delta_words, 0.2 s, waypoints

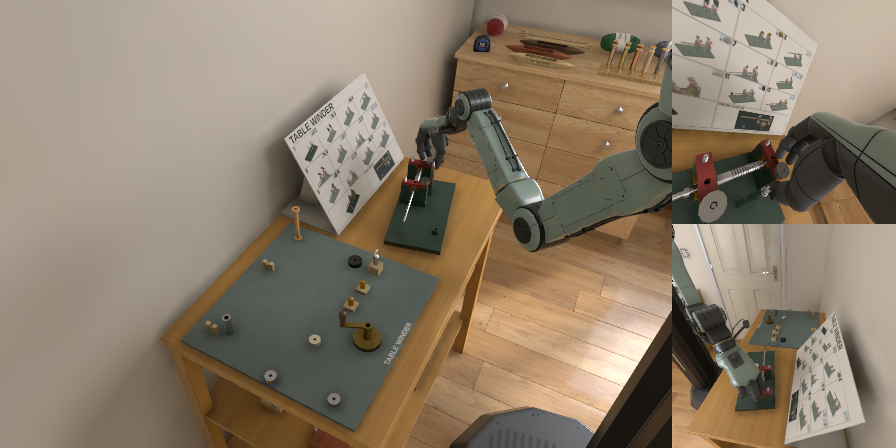R 254 864 1249, 0 100 1, -37 -1 93, 36, tips 20 29 148, 32 83 150, 8 86 149, -13 48 77. Base. Camera 976, -1 66 75, 100 2 0

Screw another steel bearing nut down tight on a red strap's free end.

R right 1 near 1 cw 1 close 1t500500500i499500500m500498500r500500502 B500500500
